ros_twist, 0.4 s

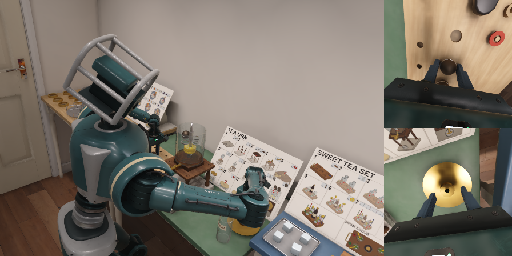R 524 -193 56, 1 0 -100, 21 -98 0, 60. L 374 424 39, 0 0 -100, -98 -21 0, 41. Base. Camera -192 -808 907, 49 74 -45, 85 -52 7

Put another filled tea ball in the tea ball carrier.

right_twist: {linear: {x: 0.000, y: 0.000, z: 0.000}, angular: {x: 0.00, y: 0.00, z: 0.00}}
right_gripper: {position: 0.060}
left_twist: {linear: {x: 0.000, y: 0.000, z: 0.000}, angular: {x: 0.00, y: 0.00, z: 0.00}}
left_gripper: {position: 0.035}
cmd_vel: {linear: {x: 0.000, y: 0.000}, angular: {z: 0.000}}
